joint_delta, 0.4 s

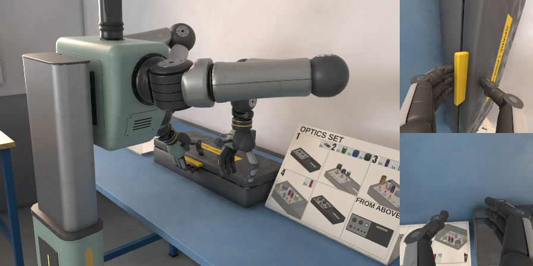R joints 102 57 -103 144 -83 2 91, 332 -236 153, -1 0 -100, 6 100 0, 69, tips 0 -44 145, 23 43 147, 0 43 147, -23 43 147. L joints 107 -21 -138 133 -81 -47 69, 419 46 92, 71 -6 -70, 70 -5 71, 46, tips 0 34 145, 23 -29 147, 0 -30 147, -23 -30 147. Torso joints 794. Base. Camera -569 -976 647, 67 68 -30, 72 -70 2

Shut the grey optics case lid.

R501500500499500501499501t500499500i500500500m500500500r500500500 L495512498492517497473484t500494500i500500500m500501500r500500500 B500500500
